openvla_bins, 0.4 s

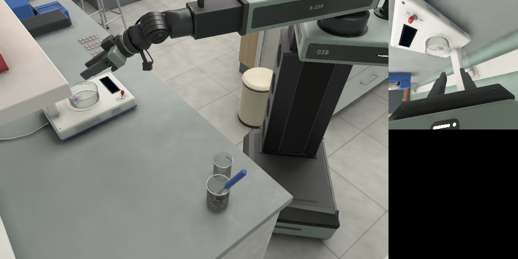R -319 -179 947, -83 36 42, -4 72 -69, 40. Camera 767, -1 -69 -72

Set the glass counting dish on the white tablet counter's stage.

done
